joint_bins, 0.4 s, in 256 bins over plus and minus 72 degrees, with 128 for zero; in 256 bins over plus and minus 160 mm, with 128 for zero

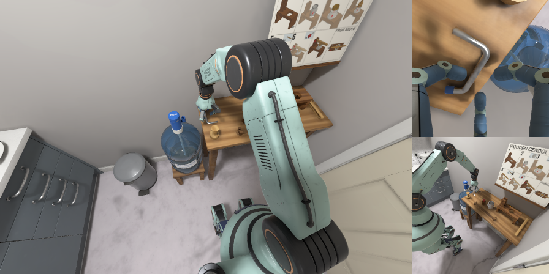R joints -9 43 82 -1 47 -80, 554 91 37, -1 0 -100, 1 100 0, 42, tips 0 -29 133, 25 14 132, -25 14 132. Torso joints 253. Base. Camera 40 196 685, 50 -10 -86, -20 -98 0

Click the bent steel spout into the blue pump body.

127 130 128 127 127 129 76 128 128 128 128 128 128 128 128 128 128 128 128 128
